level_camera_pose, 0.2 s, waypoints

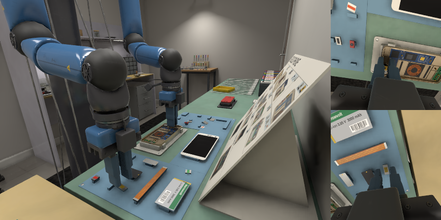R -107 248 324, 0 100 0, -63 0 -78, 20. L 15 246 619, 0 100 0, -50 0 -86, 11. Base. Camera 282, -1 30 95, 100 4 0
R473562331500600500437500422020 L504561405500600500450500414011 B500500500

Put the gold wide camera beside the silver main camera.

L504562405500600499450499414026
